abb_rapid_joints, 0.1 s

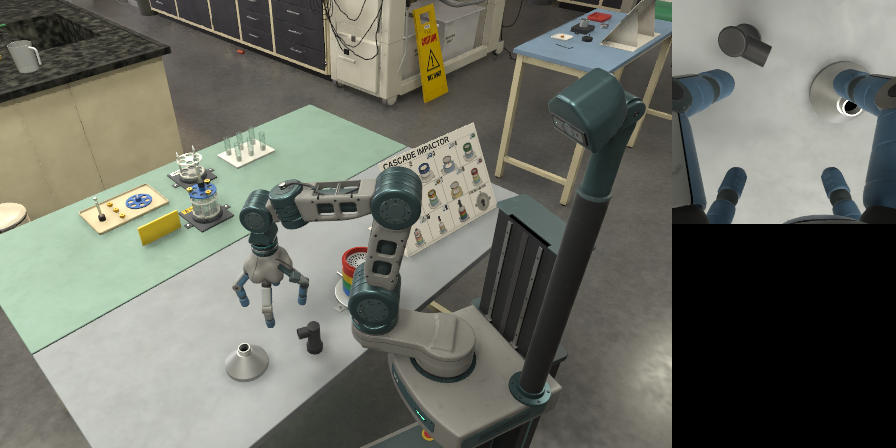R joints 40 -7 -16 124 0 72 -9, 388 -244 163, -1 1 -100, 91 -42 -1, 115, tips 0 -67 157, 67 0 158, 0 67 158, -67 0 158. Torso joints 594. Base. Camera 605 634 1063, -32 -73 -61, -91 42 -2
MoveAbsJ [40.4,-6.7,-15.7,124.4,0.4,72.1,-9.4], vmax, fine, tool0;
g_MoveTo 114.7;
Set_thumb [0.0,-67.0,157.2];
Set_index [67.0,0.0,157.5];
Set_middle [0.0,66.7,157.8];
Set_ring [-66.7,0.0,157.8];
Set_torso [593.9];
Set_base [0.0,0.0,0.0];

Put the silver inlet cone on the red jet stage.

MoveAbsJ [34.9,-4.7,-8.5,120.8,-0.3,67.8,1.4], vmax, fine, tool0;
g_MoveTo 115.1;
Set_thumb [0.0,-67.6,157.1];
Set_index [66.6,0.0,157.5];
Set_middle [0.0,66.7,157.7];
